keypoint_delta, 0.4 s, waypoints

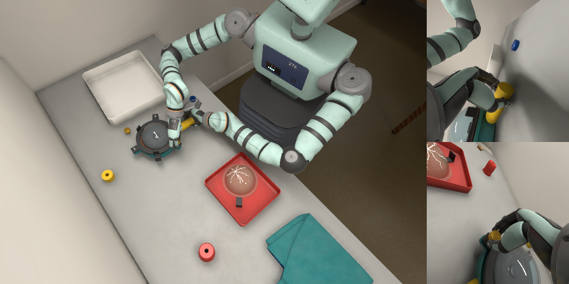R -129 892 491, 1 100 1, -21 1 -98, 18, tips 12 24 104, 18 54 105, 3 55 105. L -94 956 622, -54 84 -1, 57 35 -74, 25, tips 13 -21 104, 18 -59 106, 5 -59 105. Base. Camera 979, 1 88 48, 100 -1 0

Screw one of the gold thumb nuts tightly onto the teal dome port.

R498500500514500470488499525t502516495i499489496m500494497 L500501500492494512509505490t509449463i499540477m499522490 B500500500
